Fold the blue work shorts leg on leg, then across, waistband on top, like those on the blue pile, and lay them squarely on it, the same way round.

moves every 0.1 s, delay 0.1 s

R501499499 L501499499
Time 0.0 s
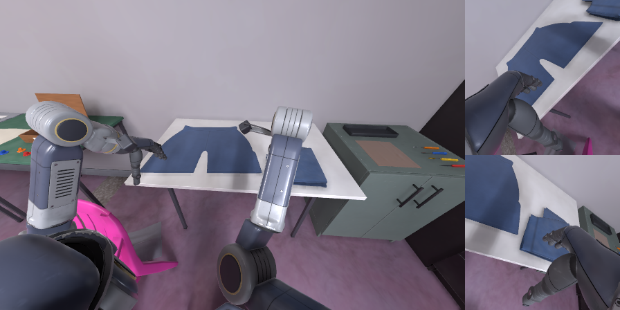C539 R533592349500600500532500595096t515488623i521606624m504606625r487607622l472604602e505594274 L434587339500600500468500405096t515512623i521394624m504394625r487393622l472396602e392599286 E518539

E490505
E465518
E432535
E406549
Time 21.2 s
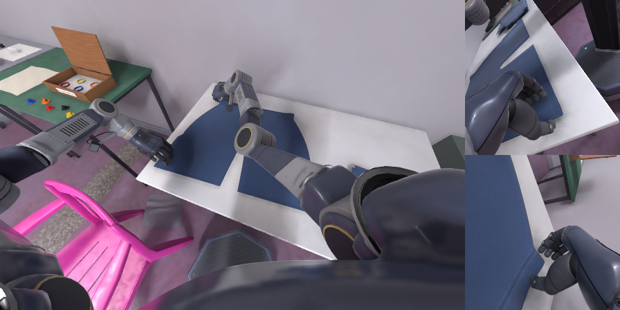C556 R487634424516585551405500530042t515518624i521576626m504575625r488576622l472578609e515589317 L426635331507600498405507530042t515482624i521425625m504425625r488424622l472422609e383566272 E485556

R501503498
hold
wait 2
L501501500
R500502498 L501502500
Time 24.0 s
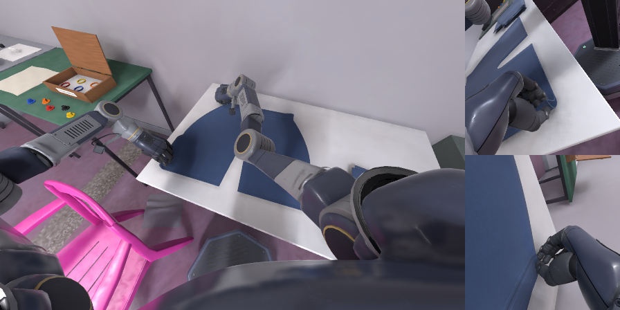C556 R489636423513585552405496530000t516544621i520559624m504559624r487558622l473560609e514593315 L428636330505600498405505531001t516457621i521442624m504440624r488442622l472440609e383567272 E485556

R503501498t501513494i500488496m500495498r500498500l500498500 L503500498t502484493i499511496m500505498
R503501498t502514493i500487495m500496498l500498500 L503500499t502482491i500512495m500505498l500502500
R503501498t503514493i500486495m500496499 Lt502480490i500514495m500505498r500502500l500502500
R503502498t503513494i499486495r500499500 L503500499
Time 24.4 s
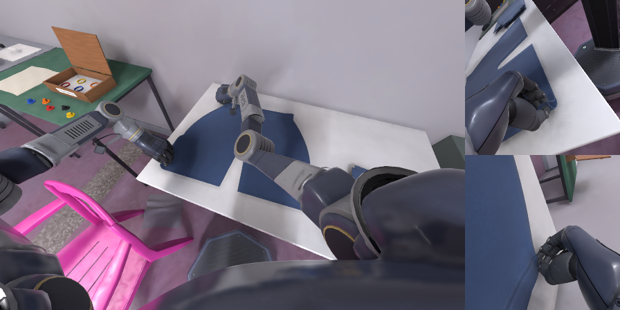C556 R490636423513585552405496531000t515549619i521558624m504555623r487555622l472557609e514593315 L429636330504600498405505531000t516457621i520443624m504443623r488444622l472442609e383567272 E485556

R503501499m500496499r500499500l500499500 Lm501505499
Rt503512494i499488495r500498500l500498500 Lm501505499r500501500l500501500
R502501499i499486495m501495498r500498500 L501501499t502479490i499515494m501506498r500501500
Rt501490506i500499501m500499502r500495500l500495500 Ll500501500
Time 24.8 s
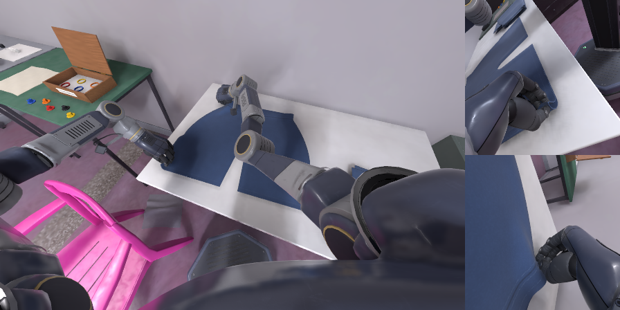C556 R491636423513585552405496530000t514552618i521556624m504554623r487554622l472556609e514594315 L430636330505600498405505531000t516457621i521443624m504444624r488446622l472444609e383567272 E485556

Rr500494500 Lr500501500l500501500
Ri500497501m500498502l500495500 Lr500502500
Rt501496503i500495500m500495500 Lm500506498l500501500
Rt500501502i500495500
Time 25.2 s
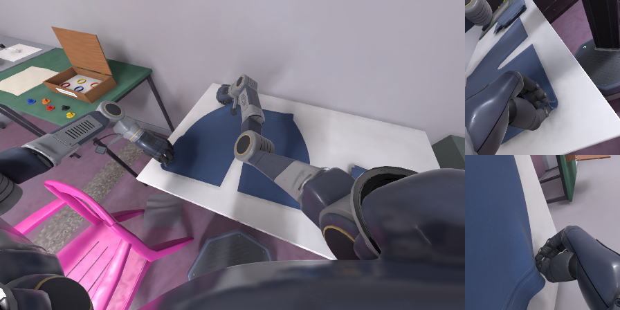C556 R491635423513585552405496530000t515544623i521556626m504553625r487548622l472551609e514594315 L430636330505600498405505531000t517456621i522443625m505444624r488447622l472445609e383567272 E485556

Rt500503501i500493499m500495500 Li498516494
Rt500505500i500493499 Lt502478489m500506497
Rt502512496i500490497m501494498
R501502499t502520492i499487495m501493496 Lm500507497l501501500
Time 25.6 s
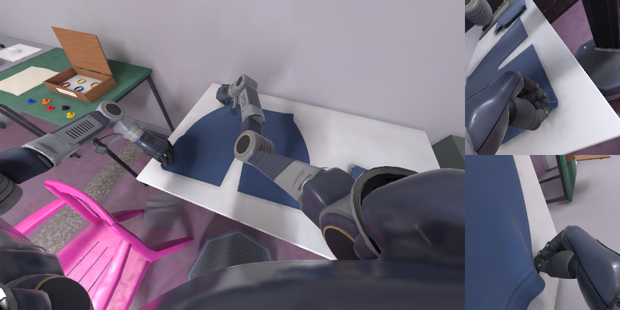C556 R491635423513585552405496531000t514543626i521553626m503549627r487547622l472549609e514594315 L430636330505600498405505531000t517457622i522443625m504444624r488448622l472446609e383567272 E485556

R500496500t502513495i499493497m501497497r500502500l500502500 Lr500501500
R499489500t501505497i499496498m500500498r500503500l500503500e497491503
R498484500t501490500i500507500m500509499r500512500l500511501 Lt502477489i498516493
R497485499t501495500i500502500m500504500r500505500l500505500
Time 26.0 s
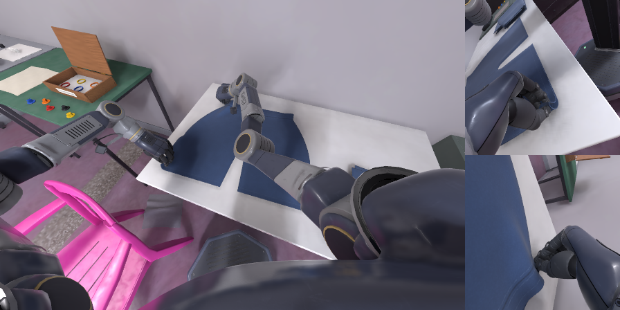C556 R490634423513585551405496531000t514545625i521552626m504550626r487549622l472551609e513593315 L430636330505600498405505531000t517457622i522443625m504445624r488448622l473446609e383567272 E485556

R498491499t501488500i500506499m500510500r500510500l500510500
R500495500t500496500i500503500m500503500r500503500l501503500
R500497500499500501500t500490500i500511500m500511500r500511500l500509500
Rt500497500i500504500m500503500r500503500l500503500 Li498517493l500501500
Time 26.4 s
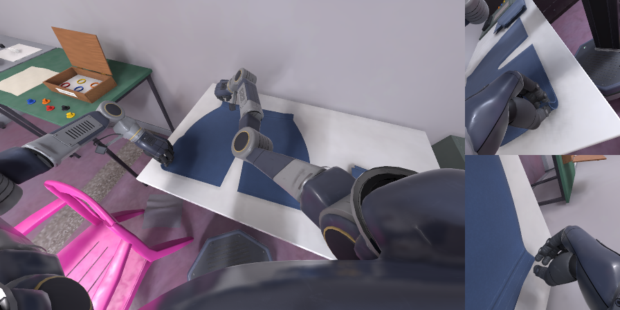C556 R489630423513585552405496530008t515535624i521557625m504558625r487559622l472561609e512591315 L430636330505600498405505531000t517456622i522443625m504445624r488449622l473447609e383567272 E485556

Rt500490500i500510500m500510500r500509500l501508500
R500499498t500497500i500502500m500502500r500502500l500503500
R500498498500500501500t500491500i500509500m500509500r500509500l500509500 Lr500501500
R500498498499500501500t500498500i500502500m500502500r500503500l500504500 Lt501477488
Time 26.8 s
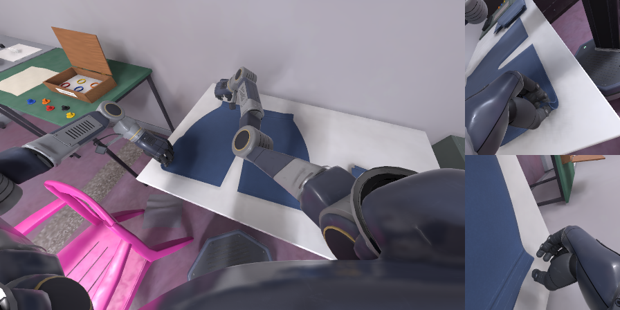C556 R489629423512585551405495531024t515527624i521566626m504567625r487567622l473568610e513590316 L430636330505600498405505531000t518456622i523443625m504446624r488449622l473447609e383567272 E485556

R500498499t500493500i500508500m500507500r500507500l500508500
Rt500497500i500502500m500502500r500502500l500503500
R500498499500500501500t500493500i500507500m500507500r500506500l500507500
R500497498t500497500i500502500m500502500r500502500l500502500
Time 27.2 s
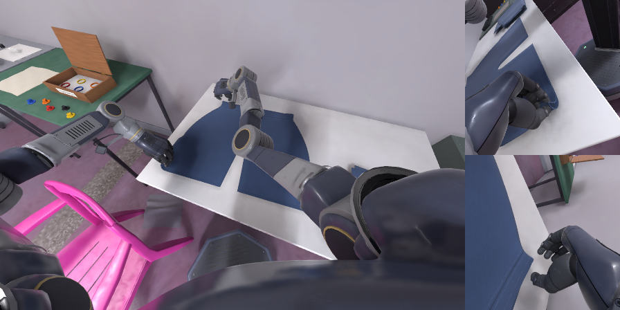C556 R489629423512586550405495531036t515522624i521573626m504572625r487573622l472575610e513590316 L430636330505600498405505531000t517456622i523443625m504446624r488449622l473447609e383567272 E485556

R500497498500500501500t500494500i500506500m500506500r500506500l500506500
R500498499499500501500
hold
R501499499
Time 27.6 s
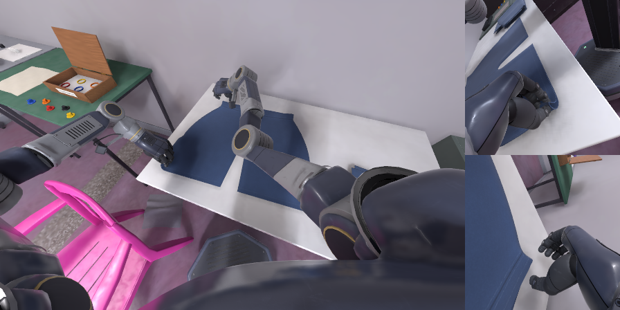C556 R488628423510586549405494531047t514516624i521578626m504578625r487578622l472581610e513589316 L430636330505600498405505531000t517456622i523443625m504446624r488449622l473447609e383567272 E485556

hold
hold
R503501495
R506502490501500501500
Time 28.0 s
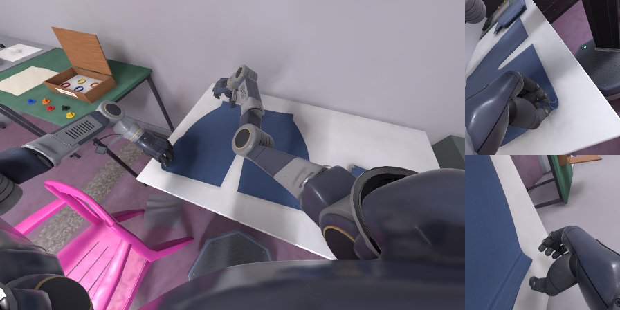C556 R489628423510586549405494531049t514515624i521579626m504579625r487579622l472582610e513589316 L430636330505600498405505531000t517456622i523443625m504446624r488449622l473447609e383567272 E485556

R506503488501500502500
R506503490
R504505493500500501500
R502506497
